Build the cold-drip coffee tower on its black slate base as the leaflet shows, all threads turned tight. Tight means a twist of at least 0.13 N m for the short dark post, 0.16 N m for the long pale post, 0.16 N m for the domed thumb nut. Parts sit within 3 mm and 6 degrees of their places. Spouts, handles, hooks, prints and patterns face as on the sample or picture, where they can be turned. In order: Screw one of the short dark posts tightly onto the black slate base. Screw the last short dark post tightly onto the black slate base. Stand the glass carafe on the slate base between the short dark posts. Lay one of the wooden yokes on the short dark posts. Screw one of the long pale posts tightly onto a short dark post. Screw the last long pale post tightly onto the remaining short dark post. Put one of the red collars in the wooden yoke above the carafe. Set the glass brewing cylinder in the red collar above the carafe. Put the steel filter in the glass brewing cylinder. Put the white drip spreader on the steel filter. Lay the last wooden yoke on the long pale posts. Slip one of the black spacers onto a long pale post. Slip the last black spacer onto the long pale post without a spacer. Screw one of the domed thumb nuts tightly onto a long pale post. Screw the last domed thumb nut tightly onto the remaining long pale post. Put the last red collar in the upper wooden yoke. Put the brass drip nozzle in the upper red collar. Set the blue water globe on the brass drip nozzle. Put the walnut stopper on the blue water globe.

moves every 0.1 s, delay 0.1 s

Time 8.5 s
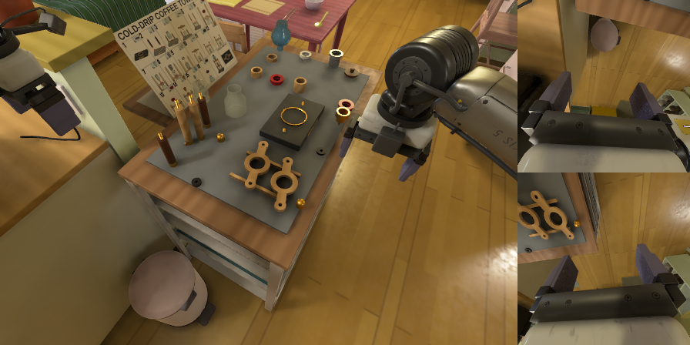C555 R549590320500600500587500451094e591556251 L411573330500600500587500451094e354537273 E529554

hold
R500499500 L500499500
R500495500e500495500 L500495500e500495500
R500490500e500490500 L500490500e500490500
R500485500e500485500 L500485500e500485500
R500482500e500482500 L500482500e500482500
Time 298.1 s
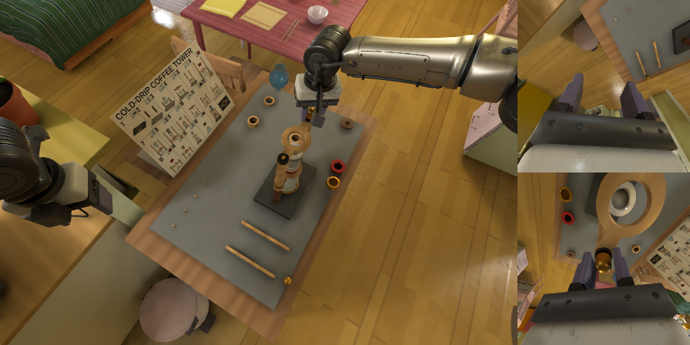C563 R530631354500600500401500483029e593561308 L423610283500600500595500530061e364565226 E485563

R500500500500446500500
R500500500500446500500e500500500
R500500500499446500500
R500500500500446500500
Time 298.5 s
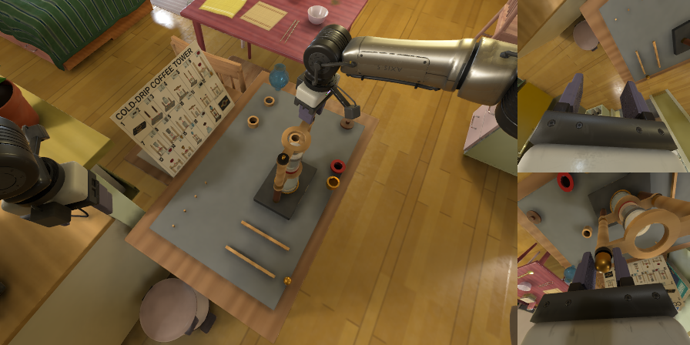C563 R530631354500600500443500418029e593563308 L423610283500600500595500530061e364565226 E485563

R500501500500447500500
R500500500500447500500
R500500500500446500500
R501500500500446500500e500499500
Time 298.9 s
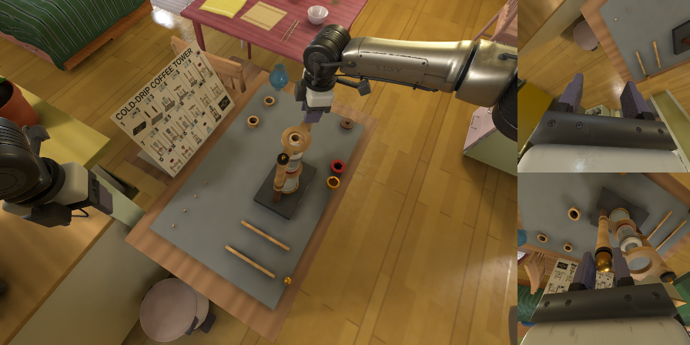C563 R530631354500600500518500402029e593565308 L423610283500600500595500530061e364565226 E485563

R500500500500447500500
R500499501500447500500
R500501500500446500500
R500500500500446500500
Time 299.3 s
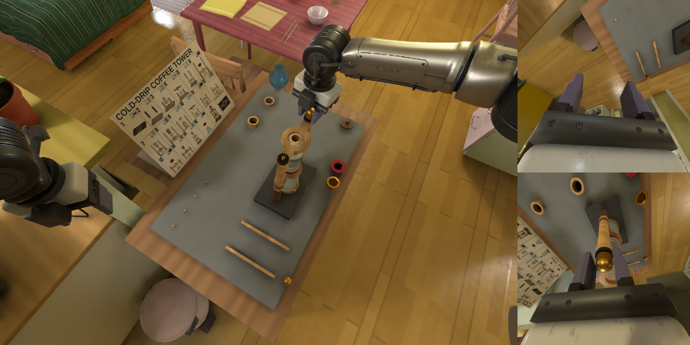C563 R530631354500600500582500443029e594565308 L423610283500600500595500530061e364565226 E485563

R500500500500446500500
R500500500500446500500e500500500
R500500500500446500500
R500500500500446500500
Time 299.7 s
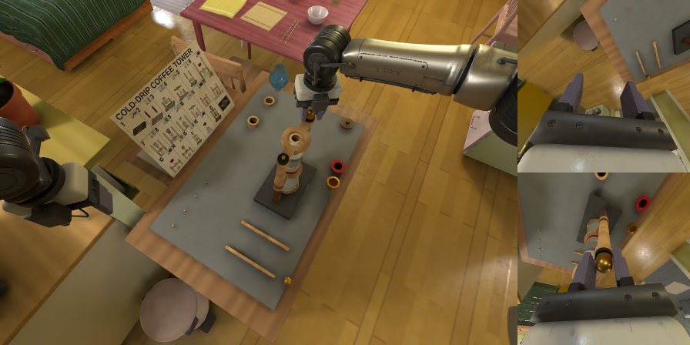C563 R530631355500600500598500519029e594566307 L423610283500600500595500530061e364565226 E485563

R500500500500450500500
R500500500500469500500
R500500500500488500500
R500500500
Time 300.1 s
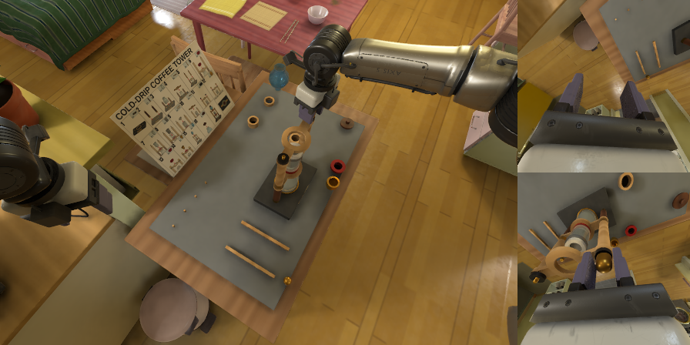C563 R530631355500600500565500576029e594567307 L423610283500600500595500530061e364565226 E485563

R500500500500500500485
hold
hold
hold
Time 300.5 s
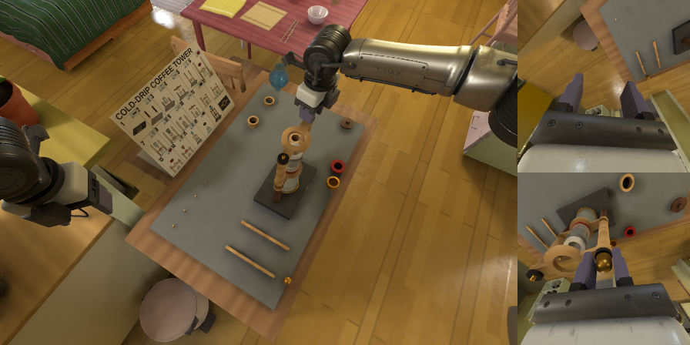C563 R530631355500600500564500577024e594567307 L423610283500600500595500530061e364565226 E485563

hold
hold
R500500500500522500500e498497501
R500500500500544500500
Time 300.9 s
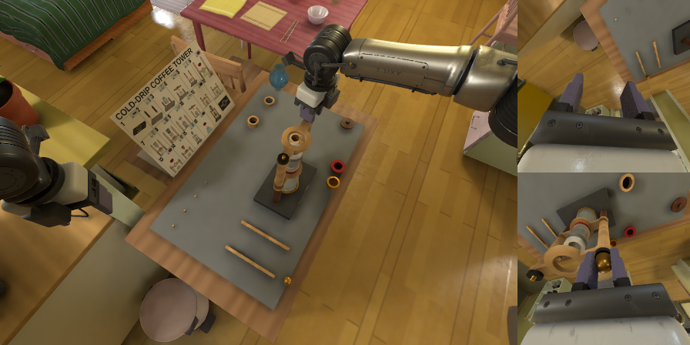C563 R530631355500600500566500575023e594567307 L423610283500600500595500530061e364565226 E485563

R500500500500553500500
R500500499500554500500
R499500500500554500500e497495501
R499500500500554500500
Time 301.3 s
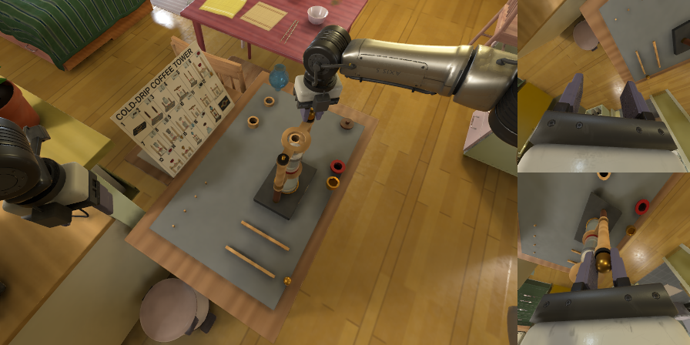C563 R530631355500600500600500507023e594567307 L423611283500600500595500530061e364565226 E485563

R500500499500554500500
R500500499500554500500
R499500500500554500500
R499500500500554500500
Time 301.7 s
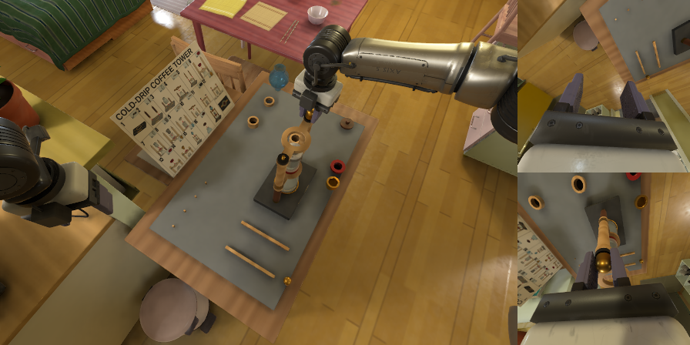C563 R530631355501600500575500434023e594565308 L423610283500600500595500530061e364565226 E485563

R499500499500554500500e499496500
R499500499500553500500
R499500500500553500500
R499500500500554500500
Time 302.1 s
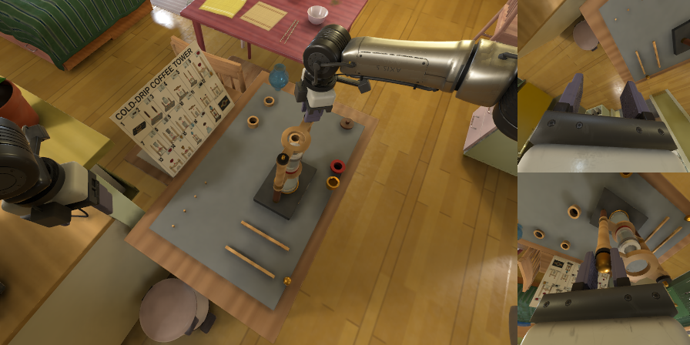C563 R530631355500600500505500400023e593564308 L423610283500600500595500530061e364565226 E485563

R499500500500554501500e498496501
R499500500500554501500
R499500500500554500500
R499500500500554500500
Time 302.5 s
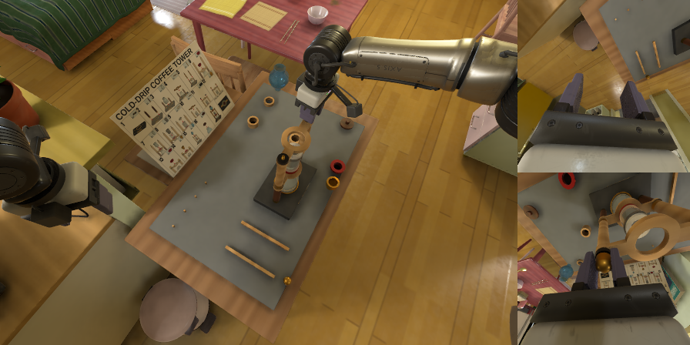C563 R530631354500600500432500426023e593563308 L423610283500600500595500530061e364565226 E485563

R499500500500554500500
R499500500500553500500e500495499
R499500500500553500500
R499500500500554500500
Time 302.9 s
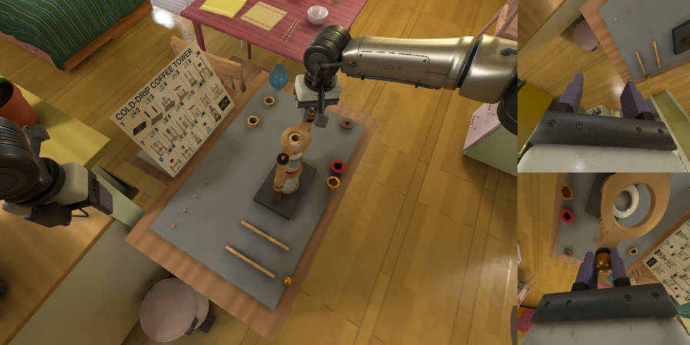C563 R530631354500600500400500496023e593562308 L423610283500600500595500530061e364565226 E485563

R500500500500554500500
R500500500500553500500e498494500
R500500500500553500500
R499500500500554500500
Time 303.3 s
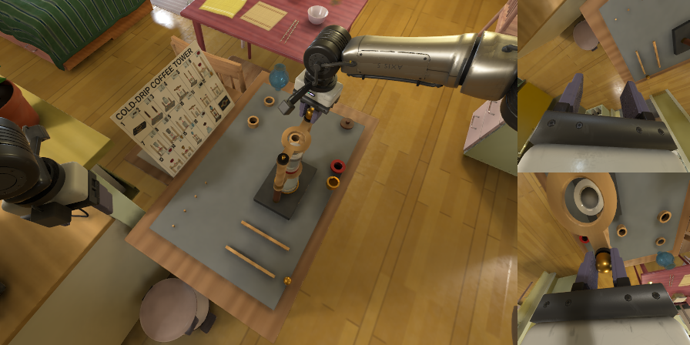C563 R530631354500600500427500568023e592560308 L423610283500600500595500530061e364565226 E485563

R500500500500554500500
R500500500500554500500
R500500500500554500500e498495500
R500500500500550500510
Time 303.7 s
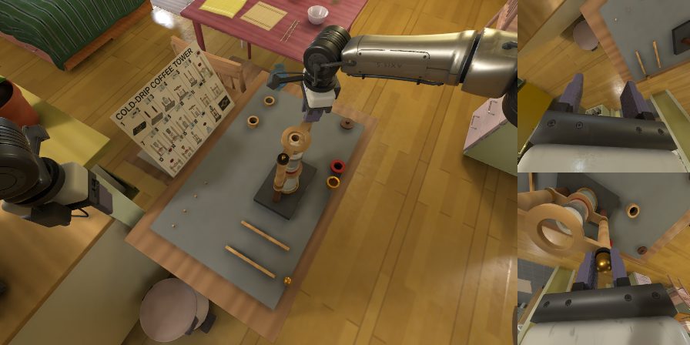C563 R530631355500600500498500600023e592559308 L423610283500600500595500530061e364565226 E485563

R500500500500532500506
R500500500500512500500
hold
R500500500500496500500
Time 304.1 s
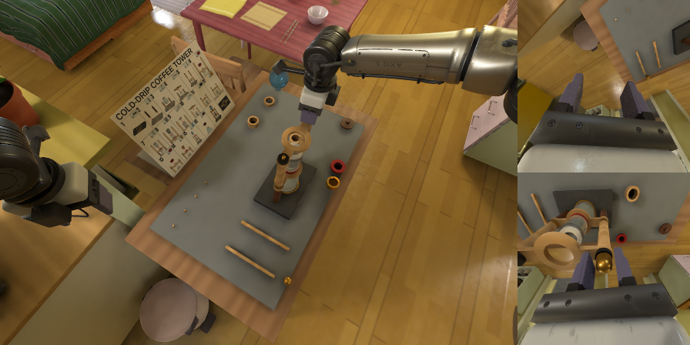C563 R530632354500600500536500593032e591558308 L423610283500600500595500530061e364565226 E485563

R500500500500478500500
R500500500500458500500
R500500500500448500500e501502500
R500500500500446500500
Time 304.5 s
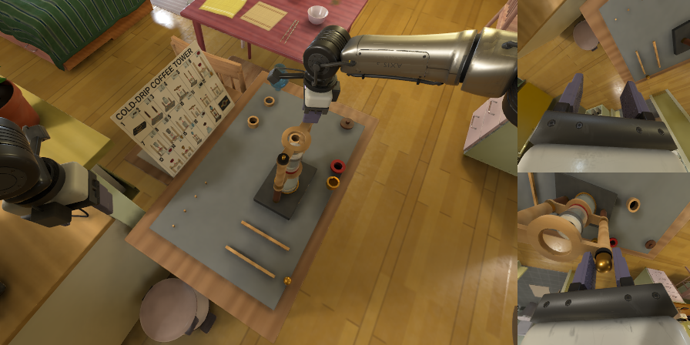C563 R530631355500600500495500600029e591559308 L423610283500600500595500530061e364565226 E485563

R500500500500446500500
R500501500500447500500
R500500500500447500500
R500500500500446500500
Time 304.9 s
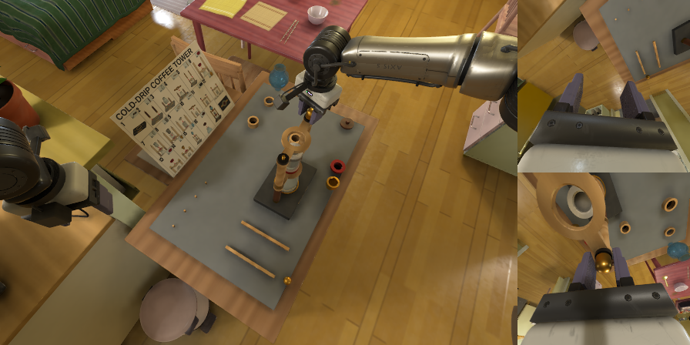C563 R530632355500600500426499567029e592560308 L423610283500600500595500530061e364565226 E485563

R500500500500446500500e500500500
R500500500500446500500
R500499500500446500500
R500500500500446500500
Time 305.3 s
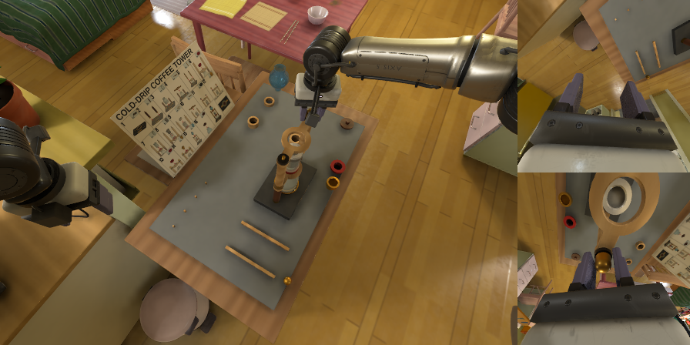C563 R530632355500600500400500493029e593561308 L423611283500600500595500530061e364565226 E485563

R500500500500447500500
R500500500500447500500
R500500500500446500500
R500500500500446501500e499501501
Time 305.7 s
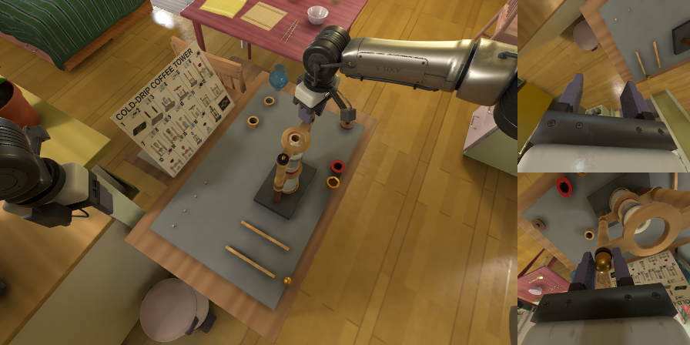C563 R530632354500600500434500425029e593564308 L423611283500600500595500530061e364565226 E485563

R500500500500446500500
R500500500500446500500
R500500500500446500500
R501501500500447500500
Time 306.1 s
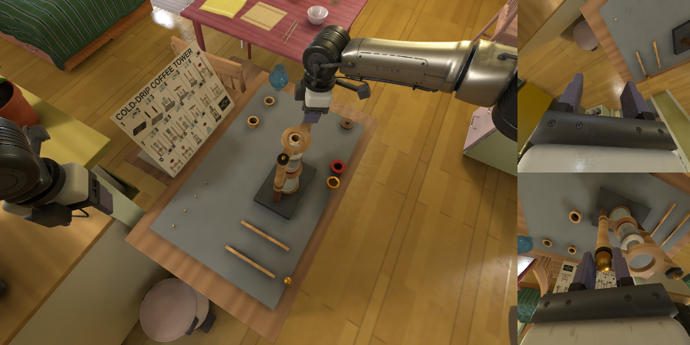C563 R530632354500600500509500400029e593564308 L423611283500600500595500530061e364565226 E485563

R500500500500447500500
R500500500500446500500e500501500
R500500500500446500500
R500500500500446500500
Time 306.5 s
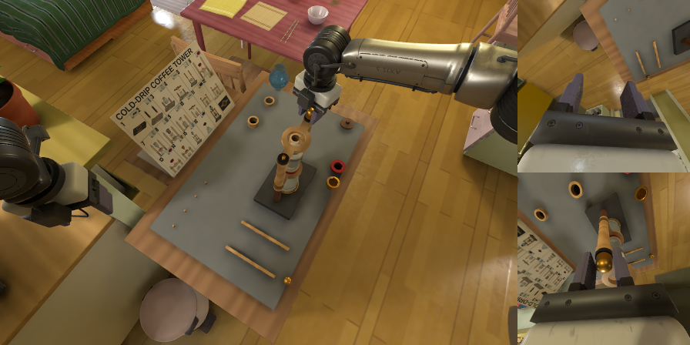C563 R530632355500600500577500436029e594565308 L423610283500600500595500530061e364565226 E485563

R500500500500447500500e500499500
R500500500500447500500
R500499500500446500500
R500501500500446499500
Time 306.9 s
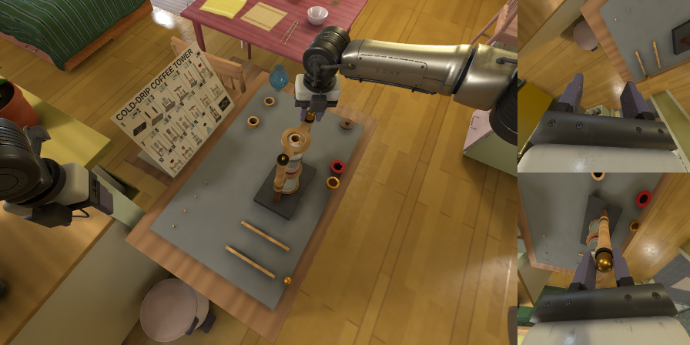C563 R530632355500600500600500510029e594566308 L423611283500600500595500530061e364565226 E485563

R500500500500447500500
R499500500500450500500
R500500500500468500500
R500500500500488500500
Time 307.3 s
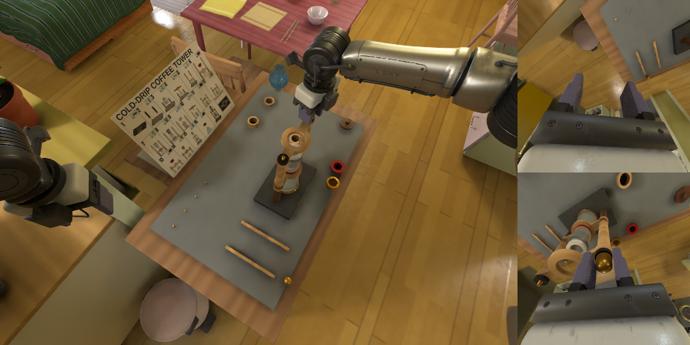C563 R530632354500600501567499574029e594568307 L423611283500600500595500530061e364565226 E485563

hold
R500500500500500500485
hold
hold
hold
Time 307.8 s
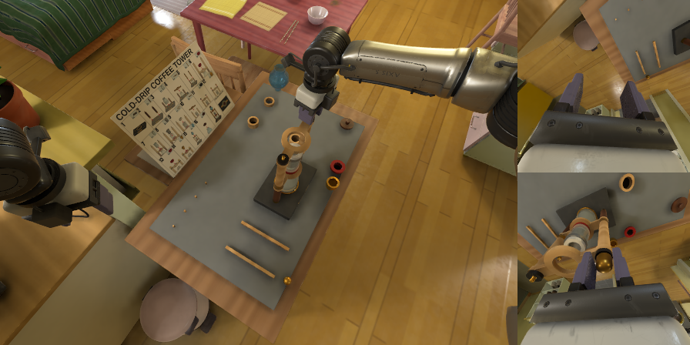C563 R530632355500600500564499577029e594568307 L423611283500600500595500530061e364565226 E485563

hold
hold
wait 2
R500500500500522500500e499496500
R500500500500544500500
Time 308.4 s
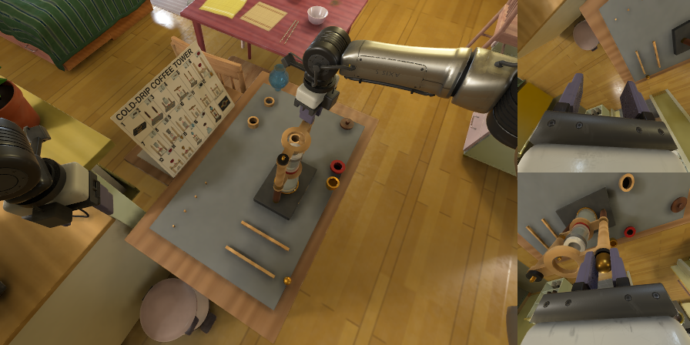C563 R530632355500600501564499577022e594568307 L423611283500600500595500530061e364565226 E485563

R500500499500553500500
R500500499500554500500
R499500500500554500500
R499500500500554500500e499496500
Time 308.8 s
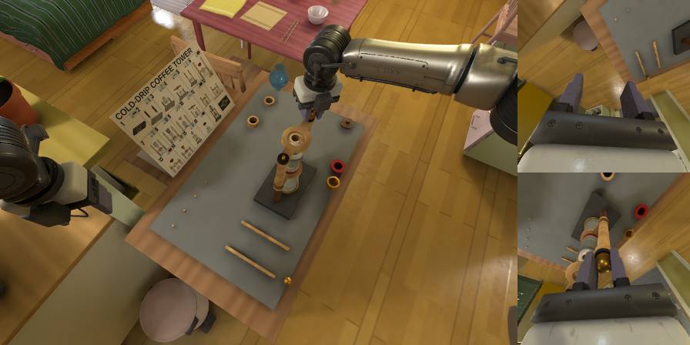C563 R530631355500600500599499517022e594566307 L423610283500600500595500530061e364565226 E485563

R499500499500554500500
R499500499500554500500
R499500499500554500500
R499500499500553500500e499496500
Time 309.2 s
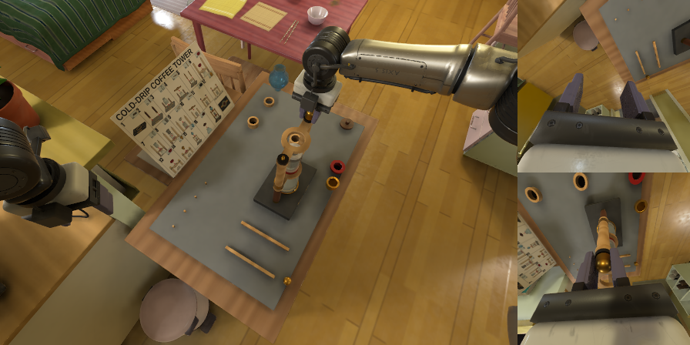C563 R530632355501600500581499441022e594566308 L423611283500600500595500530061e364565226 E485563

R499500499500553500500
R499500500500554500500
R499500500500554501500
R499500500500554501500e501496499
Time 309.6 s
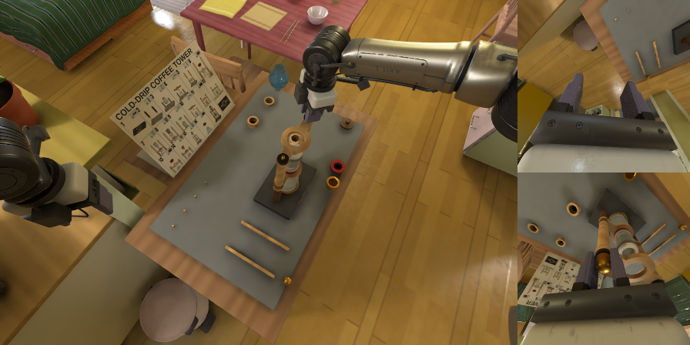C563 R530632355500600500515499401022e593565308 L423610283500600500595500530061e364565226 E485563

R499500500500554500500
R499500500500554500500
R499500500500553500500
R499500500500553500500
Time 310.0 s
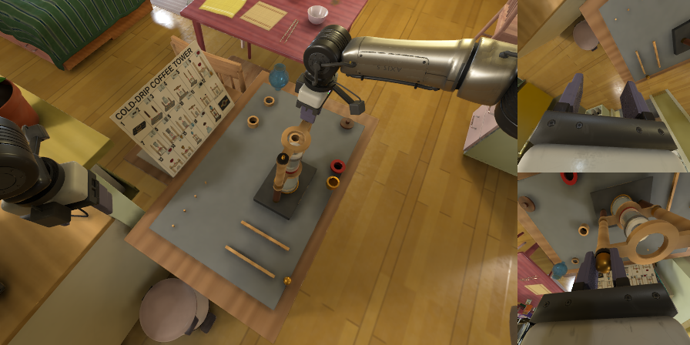C563 R530631354500600500440500420022e593563308 L423610283500600500595500530061e364565226 E485563

R499500500500554500500e499496500
R499500500500554500500
R499500500500554500500
R499500500500554500500e498494500
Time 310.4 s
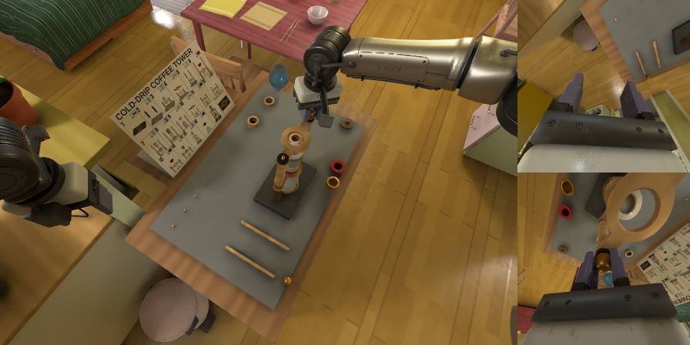C563 R530632354500600500401500487022e593562308 L423610283500600500595500530061e364565226 E485563

R500500500500554500500
R500500500500553500500
R500500500500553500500
R500500500500554500500
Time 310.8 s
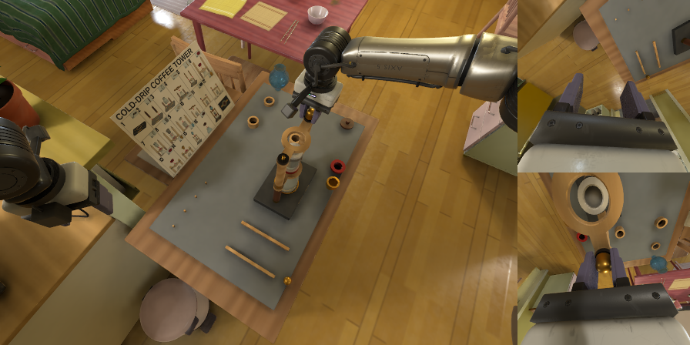C563 R530632354500600500421499561022e592561308 L423610283500600500595500530061e364565226 E485563

R500500500500554500500
R500500500500554500500e496494501
R500500500500554500500
R500500500500550500510
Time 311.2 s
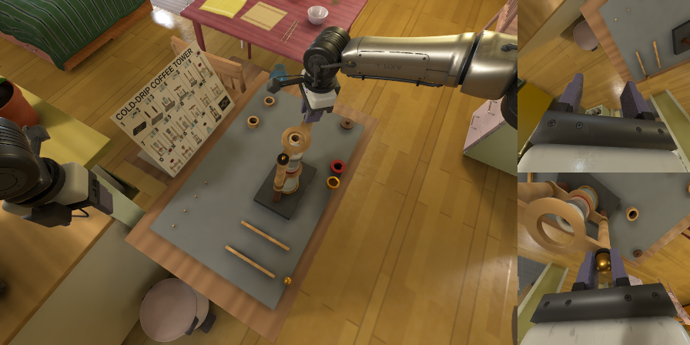C563 R530632354500600501488499599022e592559308 L423610283500600500595500530061e364565226 E485563

R500500500500532500507
hold
hold
hold
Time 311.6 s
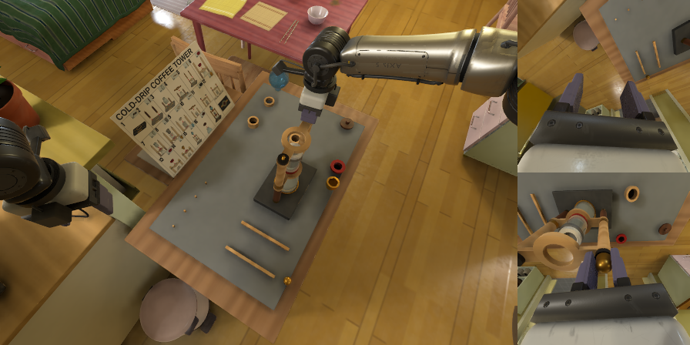C563 R530632355500600501536499593028e591558308 L423611283500600500595500530061e364565226 E485563

hold
R500500500500496500500
R500500500500477500500
R500500500500457500500
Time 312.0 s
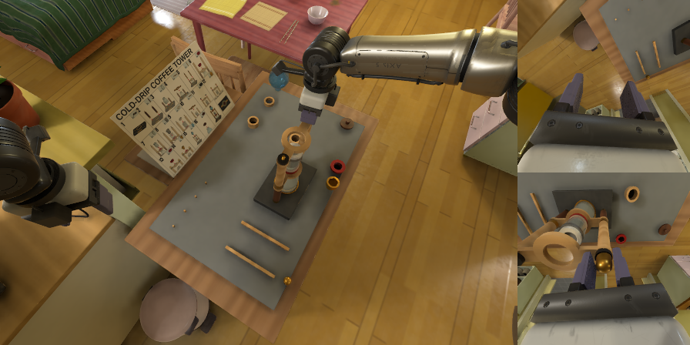C563 R530632355500600501533499594029e591558308 L423611283500600500595500530061e364565226 E485563

R500500500500447500500
R500500500500444500500e501502500
R500500500500444500500
R500500500500444500500
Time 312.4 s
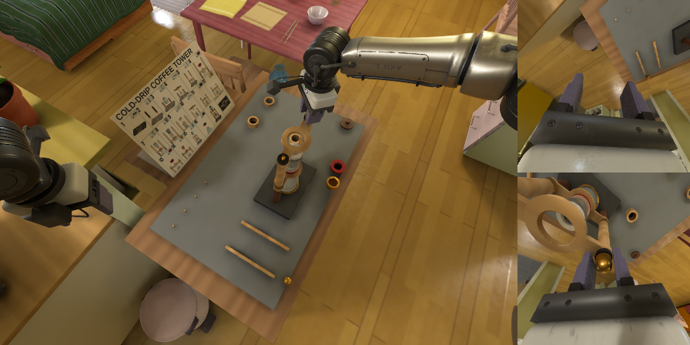C563 R530632354500600501463499593029e592560308 L423611283500600500595500530061e364565226 E485563

R500500500500444500500
R500500500500444500500
R500500500500444500500e500501500
R500500500500444500500
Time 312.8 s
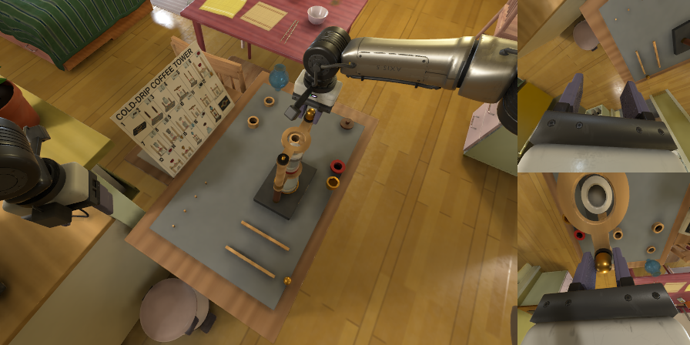C563 R530632355499600500407499536029e593562308 L423611283500600500595500530061e364565226 E485563

R500500500500444500500
R500500500500444500500
R500500500500444500500
R500500500500444500500
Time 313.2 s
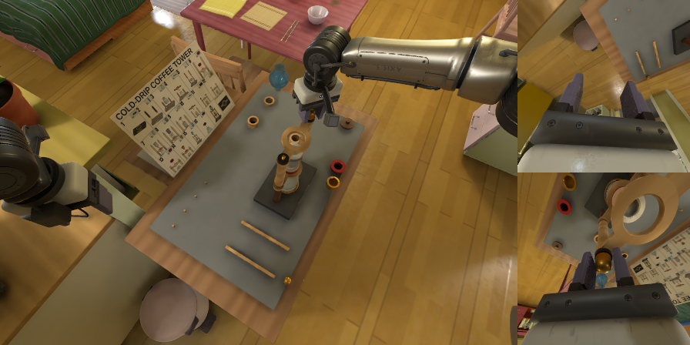C563 R530632354500600500410500456029e593563308 L423610283500600500595500530061e364565226 E485563

R500500500500444500500e500501500
R500500500500444500500
R500500500500444500500
R500500500500444500500
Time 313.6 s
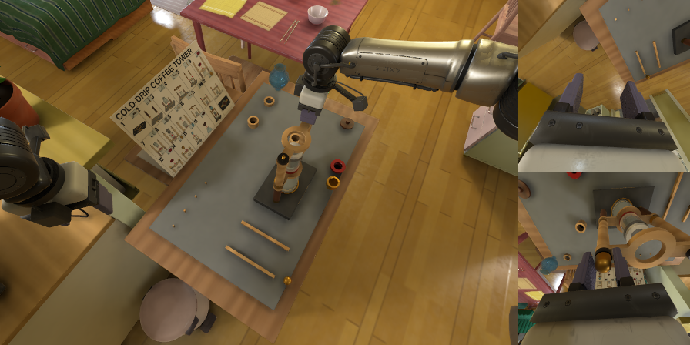C563 R530632355500600500472500404029e593564308 L423610283500600500595500530061e364565226 E485563

R500500500500444500500e500500500
R500500500499445500500
R500500500499444500500
R500501500500444500500
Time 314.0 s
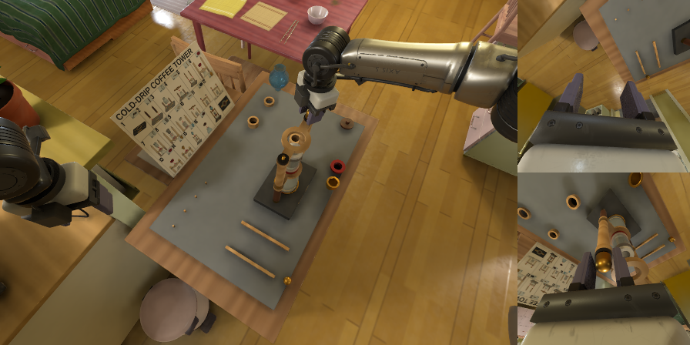C563 R530632354500600500551499414029e593565308 L423611283500600500595500530061e364565226 E485563

R501500500500444500500
R500500500500444500500
R500500500500444500500e500500500
R500500500500444500500
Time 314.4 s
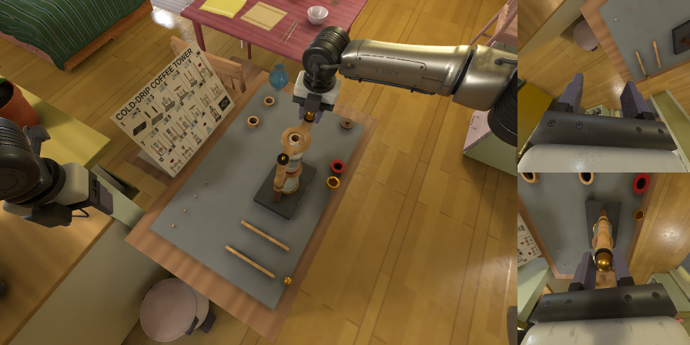C563 R530632354501600500598499479029e594567308 L423611283500600500595500530061e364565226 E485563

R500499500500444500500
R500500500500448500500
R500501500500467500500
hold
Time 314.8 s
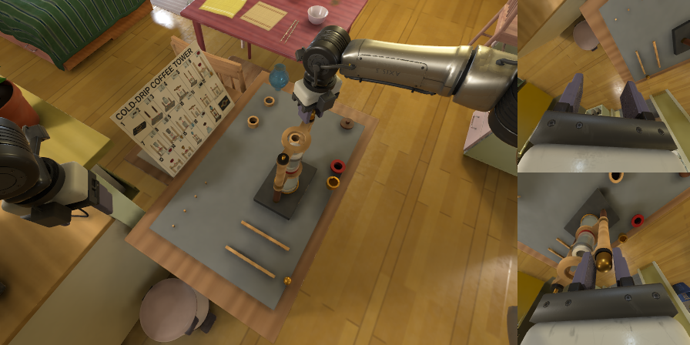C563 R530632355501600501583499556029e594567307 L423610283500600500595500530061e364565226 E485563

hold
R500499500500500500485
hold
hold
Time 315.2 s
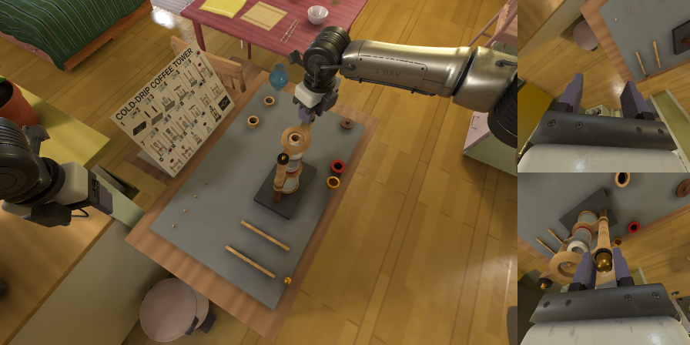C563 R530632354500600501576499565029e594567307 L423610283500600500595500530061e364565226 E485563

hold
hold
hold
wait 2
R499500500500523500500e499496500
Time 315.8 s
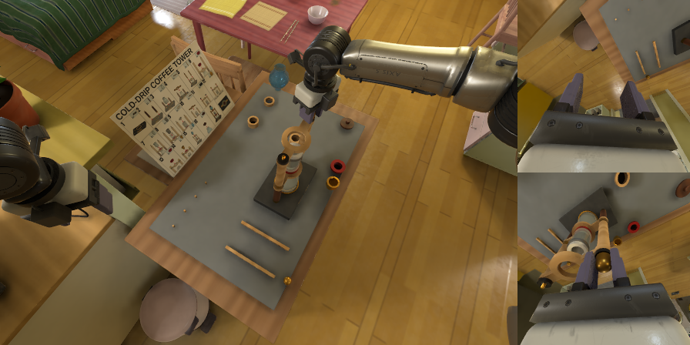C563 R530632355500600501576499565023e594567307 L423610283500600500595500530061e364565226 E485563

R499500500500545500500
R500500500500553500500
R500500500500554500500
R500500500500555500500e499496500
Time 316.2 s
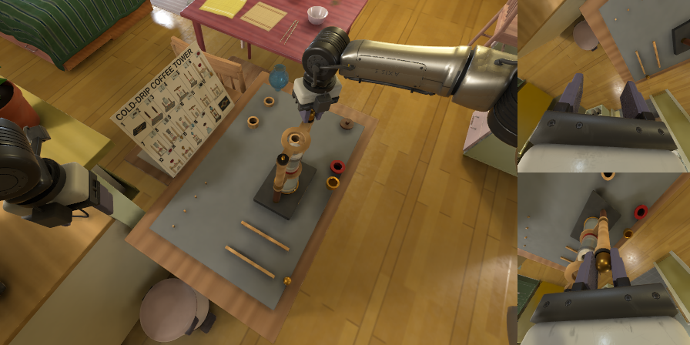C563 R530632355501600500598499519023e594567308 L423611283500600500595500530061e364565226 E485563

R500500500500554500500
R499500500500554500500
R499500500500555500500
R500500500500555500500
